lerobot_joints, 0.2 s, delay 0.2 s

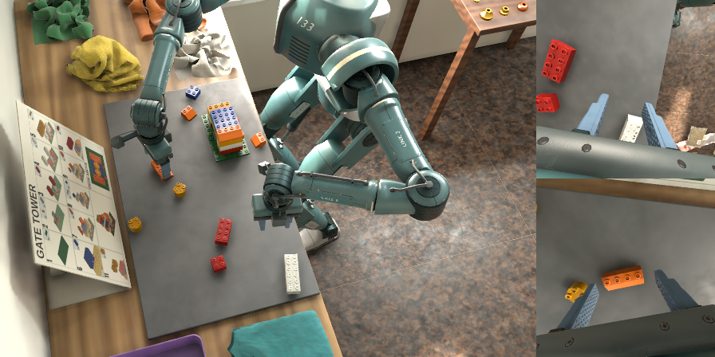R joints 84 -10 -96 48 -92 82 46, 523 89 58, 0 1 -100, 22 -97 0, 82. L joints 74 91 -83 127 85 -83 -69, 314 380 90, -1 0 -100, -97 26 1, 50. Torso joints 346. Base. Camera 626 933 1373, -23 -45 -86, -92 38 5
{"right_j1.pos": 83.8, "right_j2.pos": -10.1, "right_j3.pos": -95.7, "right_j4.pos": 47.9, "right_j5.pos": -91.6, "right_j6.pos": 82.1, "right_j7.pos": 45.6, "right_grip.pos": 74, "left_j1.pos": 73.7, "left_j2.pos": 91.2, "left_j3.pos": -82.9, "left_j4.pos": 126.8, "left_j5.pos": 85.2, "left_j6.pos": -82.6, "left_j7.pos": -69.1, "left_grip.pos": 45, "t1.pos": 345.7, "forward.pos": 0.0, "left.pos": 0.0, "turn_left.pos": 0.0}

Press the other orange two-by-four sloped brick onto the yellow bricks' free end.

{"right_j1.pos": 84.1, "right_j2.pos": -9.9, "right_j3.pos": -95.5, "right_j4.pos": 48.4, "right_j5.pos": -91.5, "right_j6.pos": 82.3, "right_j7.pos": 45.7, "right_grip.pos": 74, "left_j1.pos": 74.4, "left_j2.pos": 97.4, "left_j3.pos": -88.6, "left_j4.pos": 114.7, "left_j5.pos": 86.1, "left_j6.pos": -77.1, "left_j7.pos": -90.6, "left_grip.pos": 45, "t1.pos": 342.5, "forward.pos": -0.1, "left.pos": -0.1, "turn_left.pos": 0.0}
